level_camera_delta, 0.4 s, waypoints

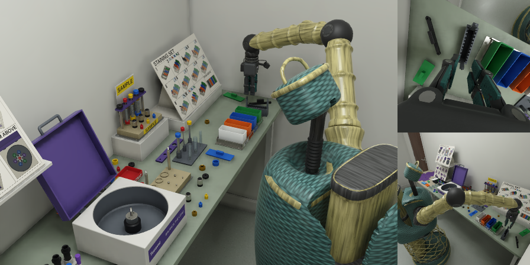R 228 994 2042, 0 100 -1, -33 -1 -94, 30. Base. Camera 1922, -1 52 86, 100 2 0

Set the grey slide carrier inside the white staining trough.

R500549501501500500500 B500500500
